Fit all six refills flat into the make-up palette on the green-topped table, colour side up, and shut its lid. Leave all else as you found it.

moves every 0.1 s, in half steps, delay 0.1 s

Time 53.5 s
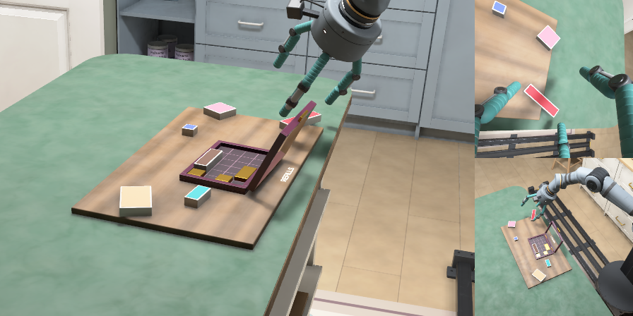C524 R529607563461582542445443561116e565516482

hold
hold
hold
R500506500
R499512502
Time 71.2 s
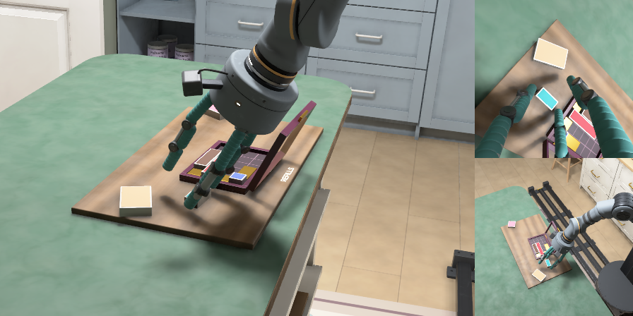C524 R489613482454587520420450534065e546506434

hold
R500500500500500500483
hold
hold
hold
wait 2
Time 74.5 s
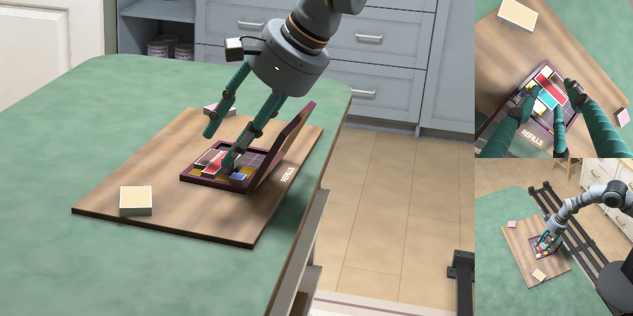C524 R501608504454587519419450530051e551504449

R500506500
R498506499
R498506499
R500506500
R501508503
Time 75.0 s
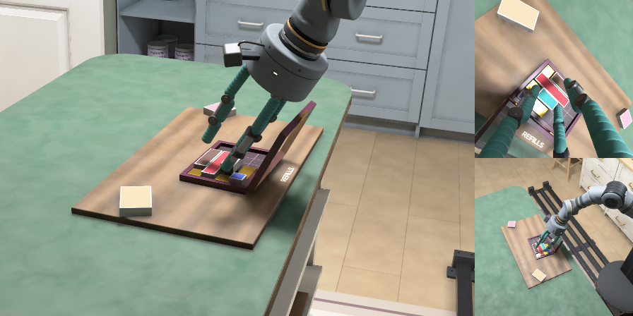C524 R501610504454587519419451530051e551506450

R500508500
R500506500
R500504500
R500504500
hold
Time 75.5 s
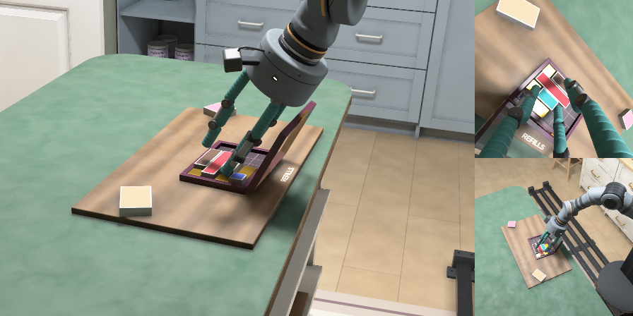C524 R501611504454587519419450530051e551507450

hold
hold
R500500500500500500510
R500500500500500500506
hold
hold
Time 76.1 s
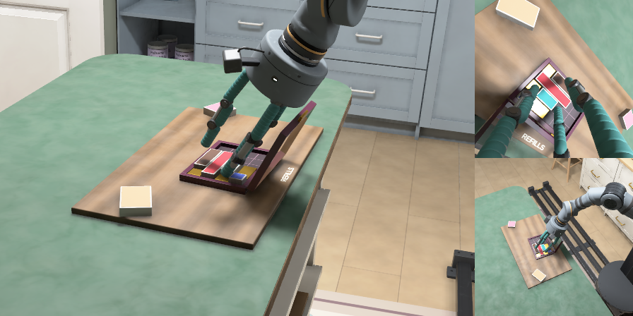C524 R500611504454587519419450530057e551507450

hold
hold
R500488500
R500476506500500500508
R499470532500506500500
R498472561498510499500
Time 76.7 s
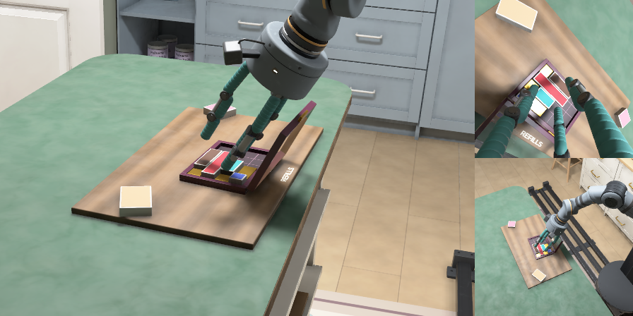C524 R500607507454587520419450532061e551504451

R495482592498516499500
R493492609500520500500
R493498615499522502500
R495498616499522502500
R495500616501520503500
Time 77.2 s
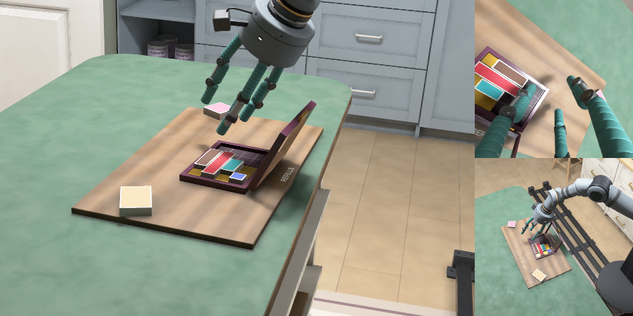C524 R499605536460588526426452547065e548508471

R491502612503520503500
R491502602503520503500
R493504587503516503500
R493506570503512503500
R492508555503510503500
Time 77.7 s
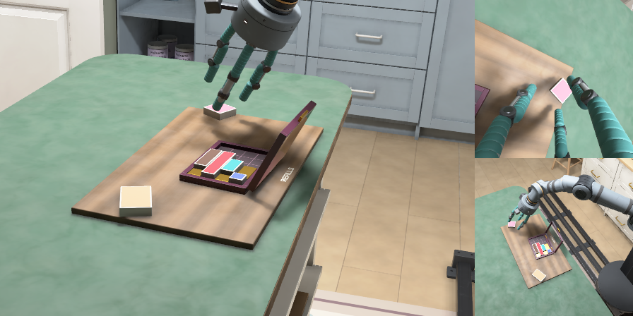C524 R498606562464587532435451558065e548520488

R493510536501506503500
R494512517501504503500
R495508507
R496502500502500501500
hold
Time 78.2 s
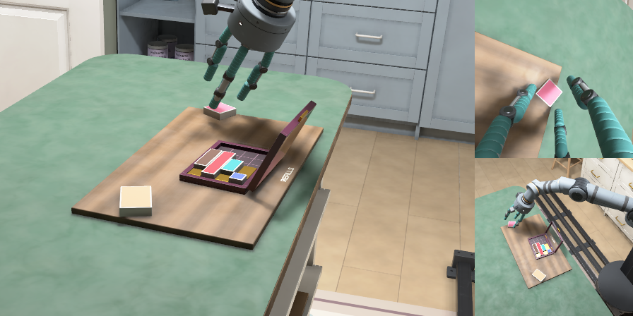C524 R497608567464587534437450560065e548526491

R500500500
hold
R499506502
R499514502
R499518504
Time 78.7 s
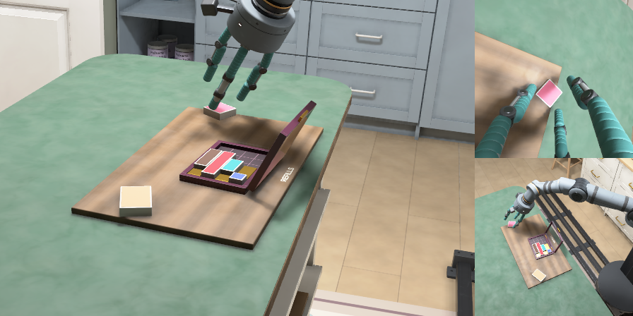C524 R496609567464587534437450560065e548527491

R499516504
R499512502
R499510502
hold
R499502502
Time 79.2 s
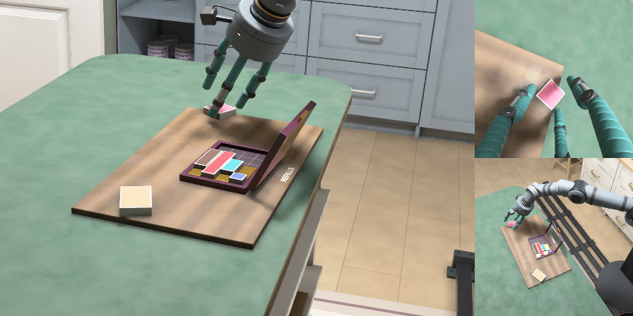C524 R496613568464587534437450560065e548530492

R498502499500500500483
hold
R500500500
hold
hold
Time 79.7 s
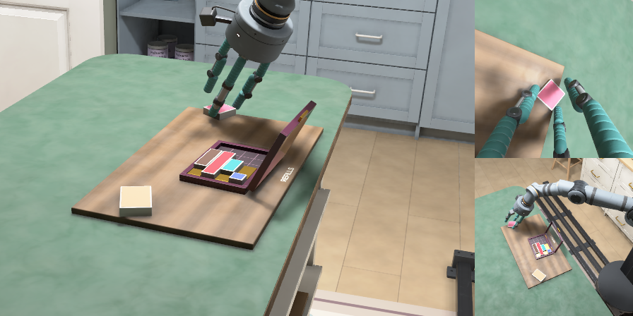C524 R496613568464587534437450560052e548530492

hold
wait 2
R503488497500500500507
R505478491500502500500
R506470474496516499500
R507472453493530497500
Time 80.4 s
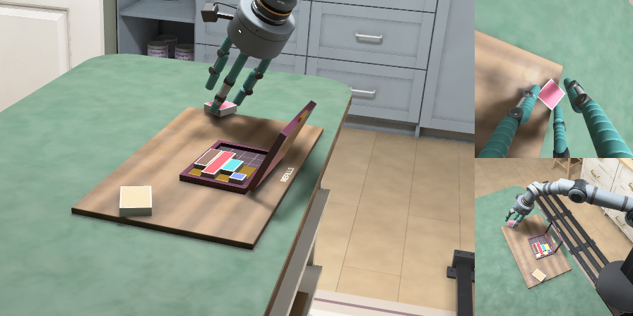C524 R497610566465587535439450562051e547525489

R505478431489546494500e461452429
R505484419490560492500e449468414
R506490412493566491500e447478409
R506494410497566492500
R507498415500566494500
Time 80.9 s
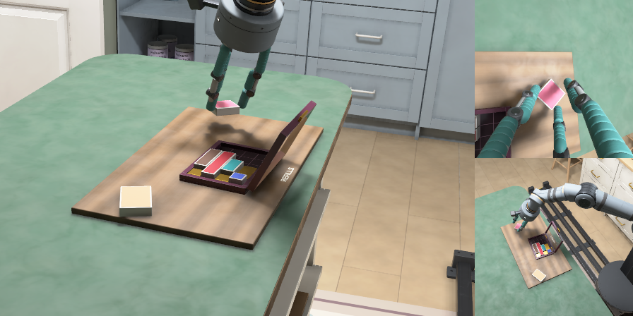C524 R499605546487591540475458587051e536515467

R505498419505564493500
R504500427507556494500
R505500438508548497500
R505504448510540497500
R503506458508530497500
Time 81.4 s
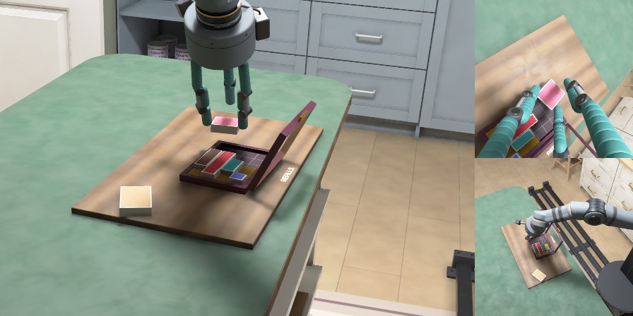C524 R500604526512588545520453586051e527519450

R502510473505518498500
R501512487503510499500
R501508496
hold
hold
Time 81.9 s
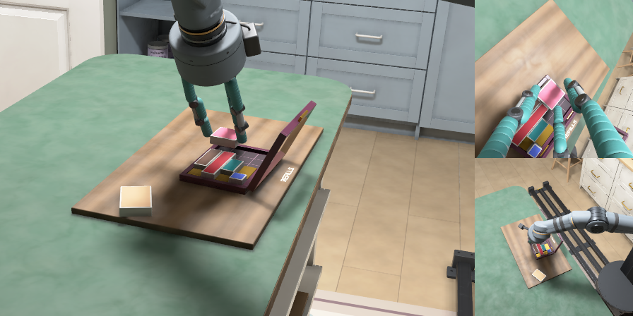C524 R500607521519586547530450581051e525521447

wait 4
R500502500
R504504501
hold
R504504501
hold
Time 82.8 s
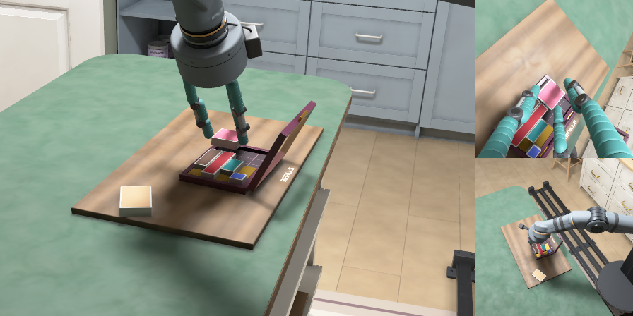C524 R501607521519587547530450581051e525522447

R500504500
R500504500
R500506500
R500506500
R499506497
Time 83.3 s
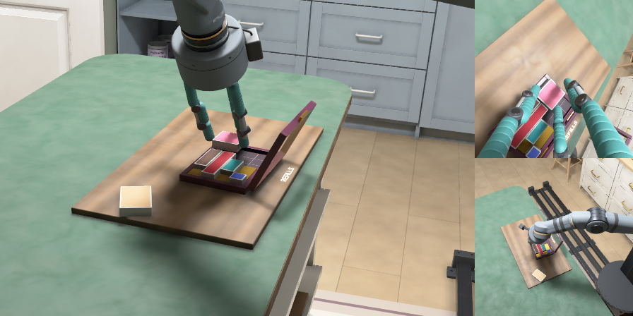C524 R501609521519587546530450581051e525523447

R499506497
R500508500
R500508500
R499508502
R500506500
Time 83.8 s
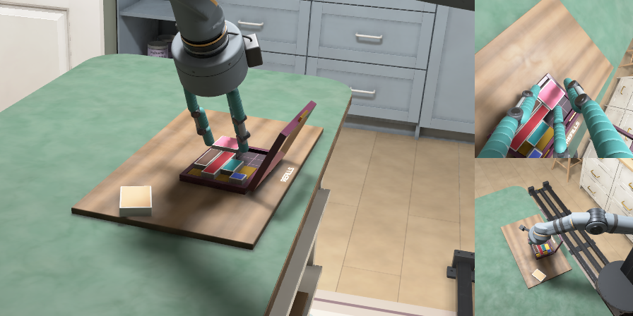C524 R501611521519586547530450581051e525524447

R500504500
hold
hold
hold
R500500500500502500510
R500500500500502500506
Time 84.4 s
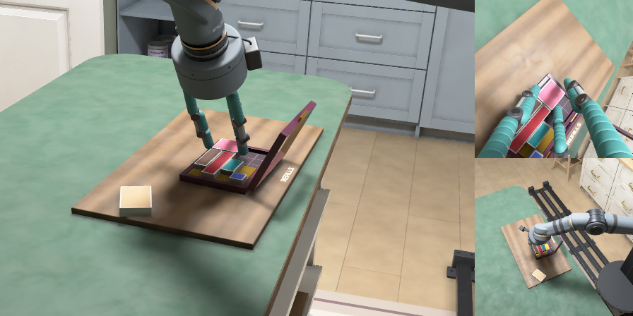C524 R501611521519587547530450581051e524524447

hold
hold
hold
hold
R500486500
R496474494499498502511
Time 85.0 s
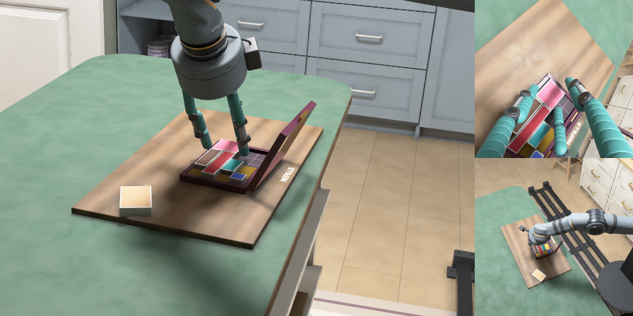C524 R501611521519587546531450581057e525524447

R481470471489498511500
R462472443480498520522
R447484420472496528500
R434498402467496537520
R430504396464496540500
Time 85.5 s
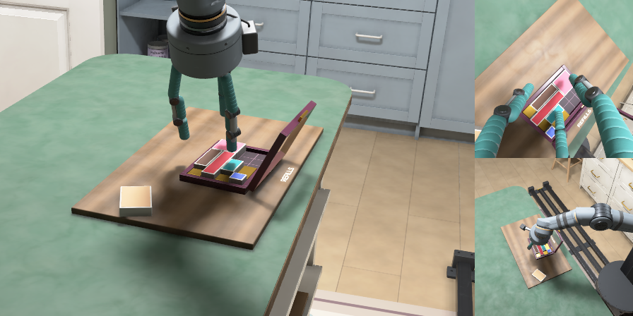C524 R492605507502595532536469588083e528512443

R431506399462496537500
R436508409466496534500
R444508421471496532500
R457508434475496527500
R466508449480496520500
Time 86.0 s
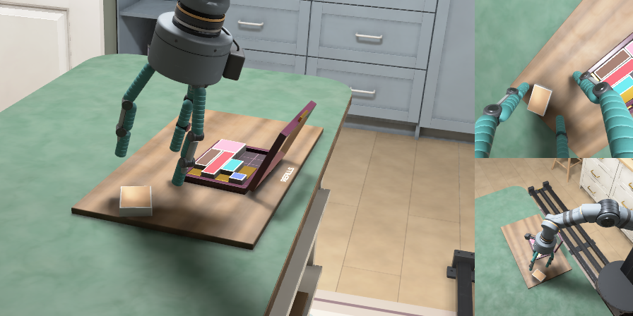C524 R475607483470595503536508593090e531510440

R476510467487498512500
R486512482493500506500
R493506491
hold
hold
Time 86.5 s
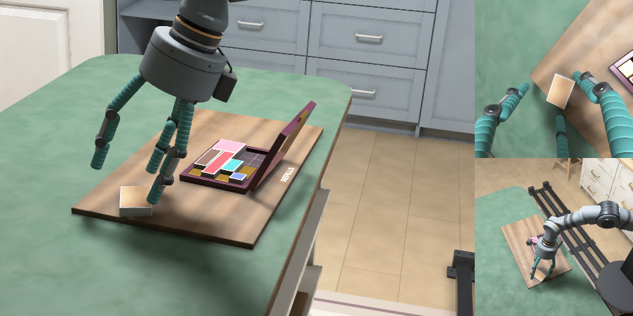C524 R470609476463593495534518592090e531512440

hold
R498506499
R496512499
R494514498
R496514499
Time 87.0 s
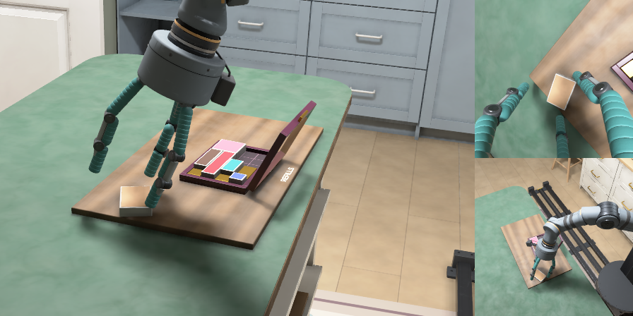C524 R469611476463593495534519592090e531514441

R497510501
R497508501
R498506499
hold
hold
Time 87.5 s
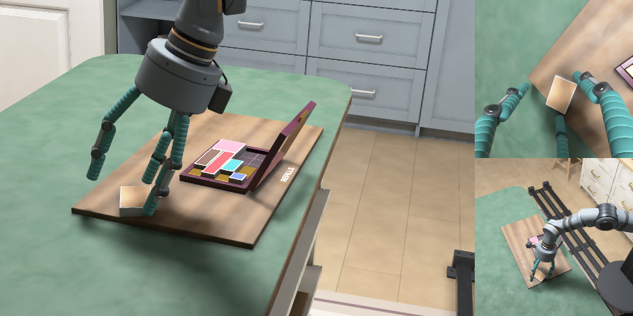C524 R469613476463593495534519592090e530515441

R500500500500500500483
hold
hold
hold
hold
hold
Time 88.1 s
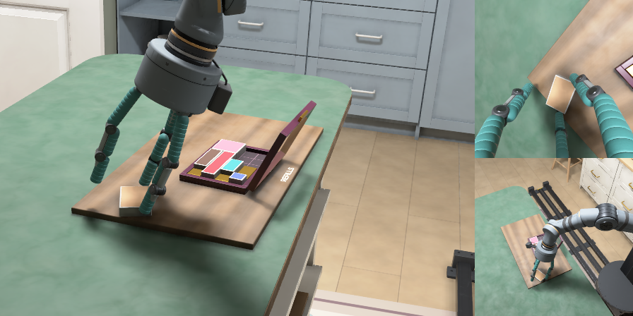C524 R469613476463593495534519592077e530515441

hold
hold
R504490500
R509478504500502500500
R523470517500506500500
R540468536498512499500e525482512
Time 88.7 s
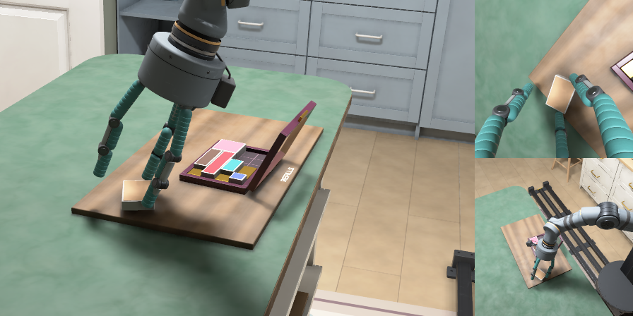C524 R471609477463593496536518591077e532512441

R558476556499520497500
R569484571501526498500
R578492577501528498500
R579496579501528498500
R575498578500526500500
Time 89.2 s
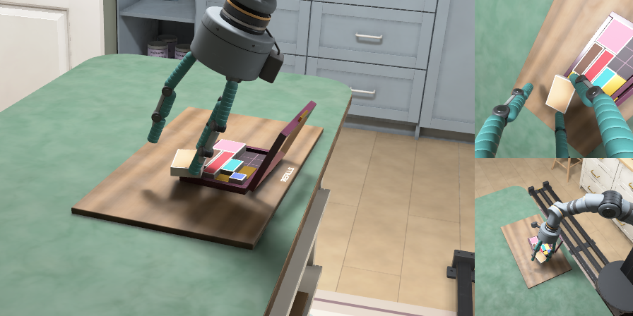C524 R490604496464593505557518580077e543508448

R571498572500524500500
R565498565500524500500
R554502555502520501500
R543504544502516501500e521510517
R534506534500512500500
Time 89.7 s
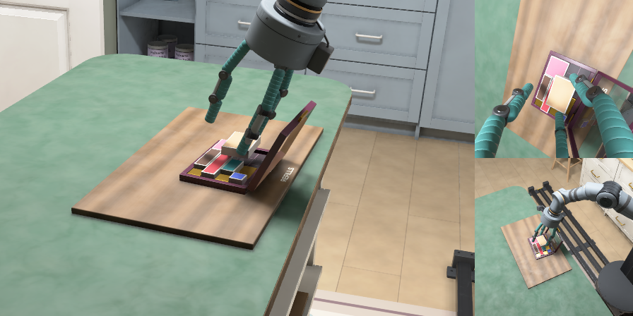C524 R506605513465593512572519567077e551509455

R520510520500508500500
R509512510
R503508503
hold
hold
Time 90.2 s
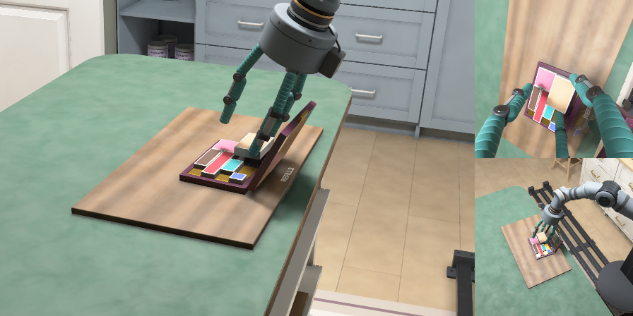C524 R509607516465593513574518565077e552510457

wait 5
R498504499
R496506499
R498506499
R500504500
R500506500
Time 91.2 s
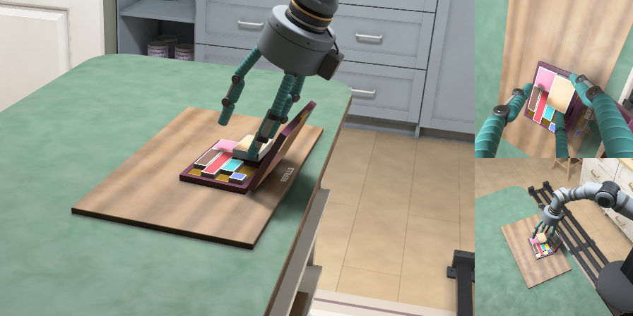C524 R509608516465593513574519565077e552511457

R500506500
R498506499
R498508499
R498508499
R500508500
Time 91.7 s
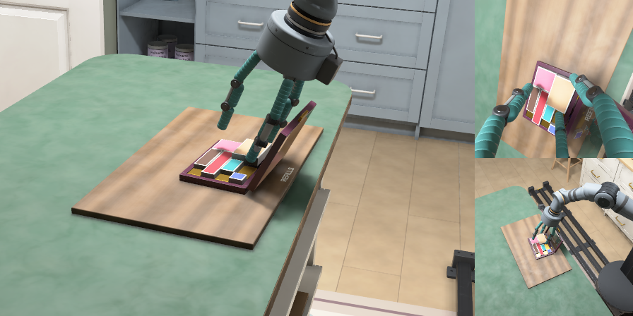C524 R508610516465593513574519565077e551512458

R502508501
R502508501
hold
R500502500
hold
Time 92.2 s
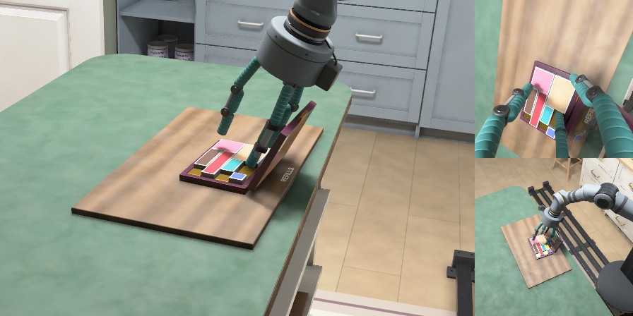C524 R509612516465593513574519565077e552513458

hold
R501502498500500500510
R501502498500500500506
hold
hold
hold
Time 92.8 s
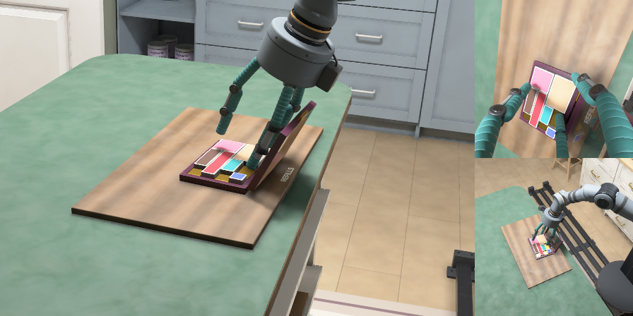C524 R509612516465593513574519565083e552513458

hold
R500488500
R503472497499500502489
R508452495500494504500
R514434492500488506477
R522416487501484509500
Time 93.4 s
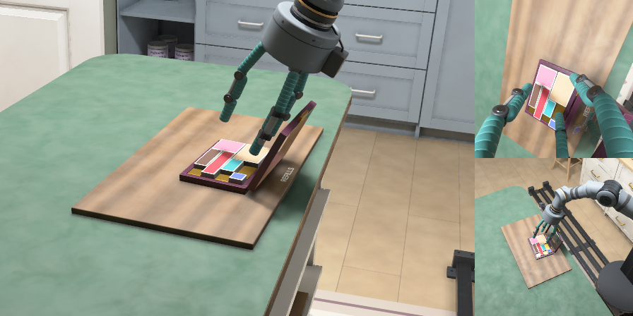C524 R510602515462592512571520568070e555507456

R531406482502480511478
R545410472501476513500e550450474
R561422463501476515484e559456473
R575448454501476515500e566468474
R586476449503476514481
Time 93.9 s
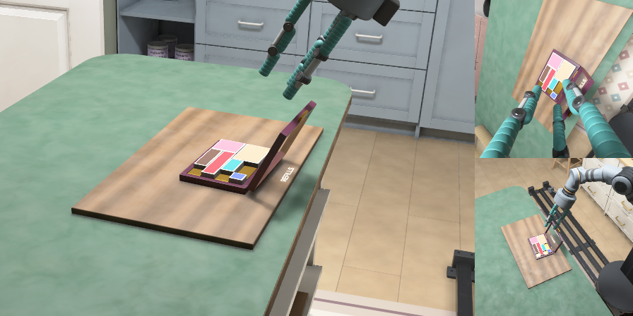C524 R525580506448585506552526581038e569494448

R585514451503478514500
R571546459503478514484
R540566474501480513500e535526532
R510570491502484511500
R488558504503488510500
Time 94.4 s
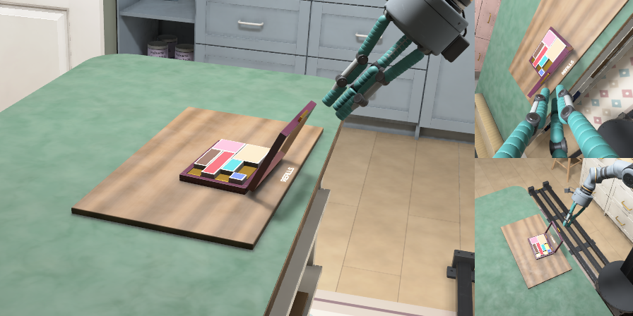C524 R539591498437577499533528590014e582498452

R478542507504492506500
R482528508503496503500
R487518506
R494508504500500500500
hold
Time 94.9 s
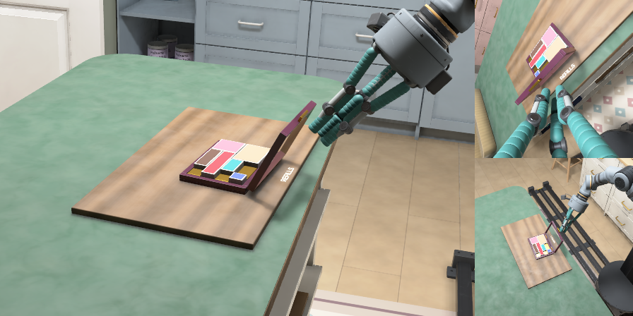C524 R535599499434575497528528592014e580505456

hold
hold
R485490505
R470476512
R455466517
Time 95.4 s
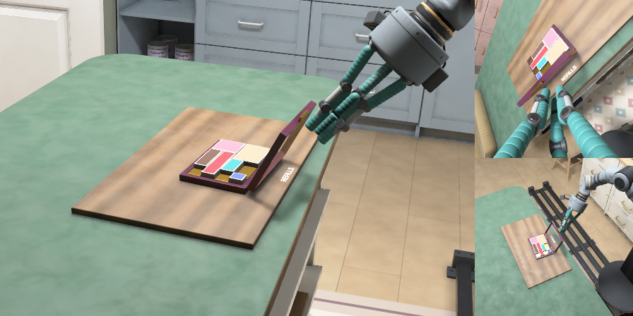C524 R532596500434575497528527592014e578504456

R447460521
R435464524
R425476529
R422494530
R425508529
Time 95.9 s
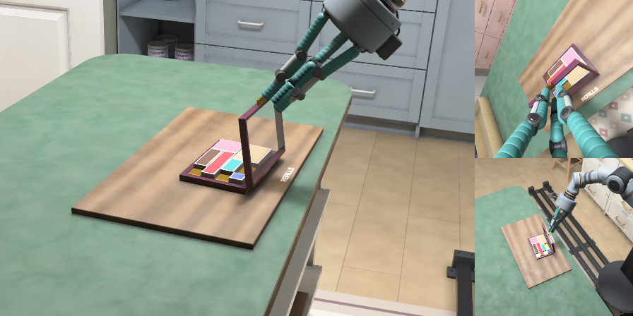C524 R513589507435576497528528592014e567503459

R432518528
R437528525
R445538522
R452546518
R462554515
